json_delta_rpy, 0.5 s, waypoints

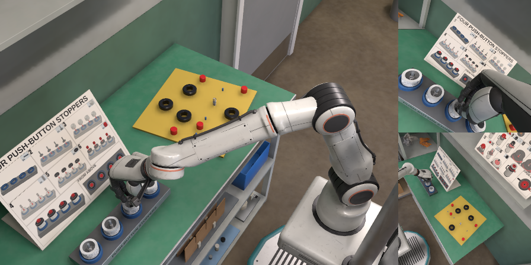R 599 395 100, 4 0 -100, 100 0 4, 5, tips 21 53 177, 34 80 178, 9 78 178, -14 59 86, -31 57 78. Base. Camera 15 884 1201, 38 -56 -74, -83 -56 0

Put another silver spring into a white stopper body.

{"arm": {"position": {"x": 0.2, "y": 0.1, "z": -6.5}, "grip": 0.00, "thumb": {"thumb_x": 0.4, "thumb_y": 3.1, "thumb_z": -0.7}, "index": {"index_x": 0.1, "index_y": -1.0, "index_z": -0.2}, "middle": {"middle_x": 0.0, "middle_y": -1.6, "middle_z": -0.7}, "ring": {"ring_x": -0.2, "ring_y": -0.6, "ring_z": 0.4}, "little": {"little_x": 0.4, "little_y": 0.0, "little_z": 0.0}}, "base": {"forward": 0.1, "left": 0.2, "turn_left": 0.0}}
